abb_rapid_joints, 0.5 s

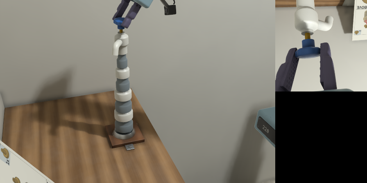R joints -25 27 -62 88 38 70 -87, 630 -117 366, 58 13 -80, -26 96 -3, 34. Torso joints 463. Base. Camera 825 607 625, -25 -81 -52, -95 30 0
MoveAbsJ [-24.5,27.4,-62.4,88.2,38.4,70.0,-87.0], vmax, fine, tool0;
g_MoveTo 34.0;
Set_torso [462.6];
Set_base [0.0,0.0,0.0];

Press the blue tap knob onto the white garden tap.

MoveAbsJ [-23.3,28.7,-60.5,90.2,41.3,67.9,-88.5], vmax, fine, tool0;
g_MoveTo 24.6;
Set_base [0.0,-0.1,0.0];
